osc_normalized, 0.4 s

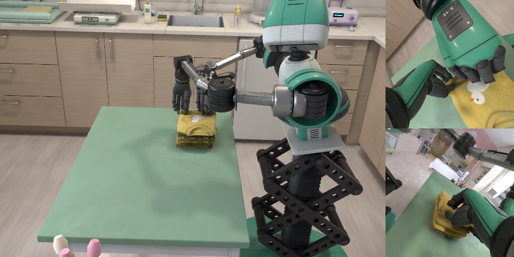R 376 -137 90, 1 45 -89, 11 89 45, 4, tips 16 42 122, 22 62 126, 4 60 126, -13 56 122, -28 56 109. L 479 -139 88, 1 47 -88, -1 88 47, 3, tips 17 -40 123, 20 -59 126, 4 -58 126, -13 -52 122, -28 -54 109. Base. Camera 441 1491 850, 0 -89 -46, -100 -2 3

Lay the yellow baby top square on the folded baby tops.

[0.002, -0.026, -0.005, -0.163, 0.000, 0.000, 0.46, -0.012, -0.163, 0.042, 0.004, 0.094, 0.021, -0.003, 0.072, 0.013, 0.000, 0.056, -0.002, 0.003, 0.052, 0.000, 0.003, -0.044, -0.007, -0.164, 0.000, 0.000, 0.54, -0.014, 0.156, 0.038, 0.005, -0.096, 0.019, -0.001, -0.074, 0.011, 0.003, -0.059, 0.000, 0.000, -0.057, 0.000, 0.000, 0.000, 0.000]
